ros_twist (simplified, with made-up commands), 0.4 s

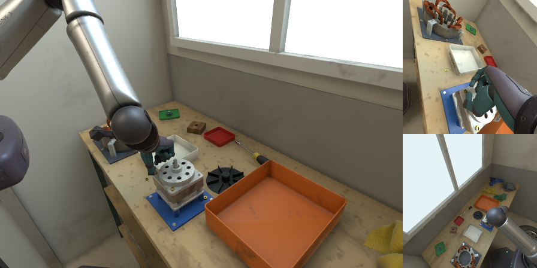R 421 -161 945, 0 0 -100, 71 70 0, 6, tips 18 32 106, 18 62 108, 6 43 74, -10 40 66, -21 39 60. Base. Camera 221 -652 1360, 51 69 -51, 78 -62 -5

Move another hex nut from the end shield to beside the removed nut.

twist: {linear: {x: -0.002, y: -0.002, z: -0.040}, angular: {x: 0.00, y: 0.00, z: -0.21}}
gripper: {position: 0.006}
thumb: {thumb_x: 0.000, thumb_y: 0.000, thumb_z: 0.000}
index: {index_x: 0.000, index_y: 0.000, index_z: 0.000}
middle: {middle_x: 0.000, middle_y: 0.000, middle_z: 0.000}
ring: {ring_x: 0.000, ring_y: 0.000, ring_z: 0.000}
little: {little_x: 0.000, little_y: 0.000, little_z: 0.000}
cmd_vel: {linear: {x: 0.000, y: 0.000}, angular: {z: 0.000}}
